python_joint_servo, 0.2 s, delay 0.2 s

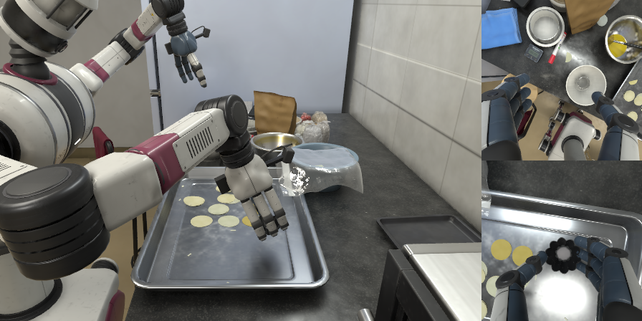R joints 120 45 92 106 79 81 -39, 675 -186 61, 37 7 -93, 20 -98 0, 46, tips 0 -32 145, 23 28 146, 0 32 147, -23 29 147. L joints 160 71 83 120 104 109 -19, 503 371 235, 29 13 -95, 40 -92 0, 99, tips 0 59 145, 23 -58 147, 0 -58 146, -23 -58 147. Torso joints 89. Camera 600 -813 460, 3 92 -40, 100 -4 0
right.servo_j([2.088, 0.793, 1.609, 1.858, 1.383, 1.417, -0.689])
right.gripper.move(0.046)
right.move_thumb(0.000, -0.032, 0.145)
right.move_index(0.023, 0.028, 0.146)
right.move_middle(0.000, 0.032, 0.147)
right.move_ring(-0.023, 0.029, 0.147)
left.servo_j([2.789, 1.247, 1.445, 2.087, 1.809, 1.899, -0.333])
left.gripper.move(0.099)
left.move_thumb(0.000, 0.059, 0.145)
left.move_index(0.023, -0.058, 0.147)
left.move_middle(0.000, -0.058, 0.146)
left.move_ring(-0.023, -0.058, 0.147)
torso.move(0.089)

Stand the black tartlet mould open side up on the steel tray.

right.servo_j([2.046, 0.805, 1.575, 1.879, 1.338, 1.369, -0.670])
right.gripper.move(0.031)
right.move_thumb(0.000, -0.031, 0.145)
right.move_index(0.023, 0.029, 0.146)
right.move_middle(0.000, 0.028, 0.147)
left.gripper.move(0.100)
left.move_index(0.023, -0.057, 0.147)
left.move_middle(0.000, -0.057, 0.147)
